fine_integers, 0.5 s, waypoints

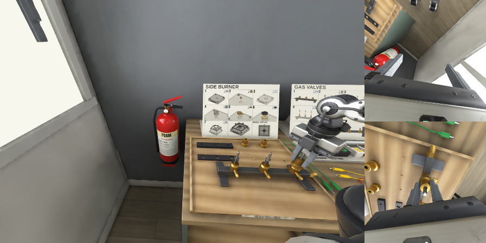R 197 -562 108, 0 -1 -100, -100 7 0, 24. L 455 101 477, 0 0 -100, 0 100 0, 110. Base. Head -29 32. Camera 119 -43 465, 75 -41 -52, -48 -88 0
19655,-56165,10812,21458,-22910,72,2427,45477,10085,47652,-23,31404,-23,11000,0,0,0,-5008,5513

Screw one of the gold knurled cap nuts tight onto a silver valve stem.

19702,-56085,10712,7190,-30607,-21,1611,45490,10081,47653,-16,31409,-16,11000,-1,0,-2,-5008,5513
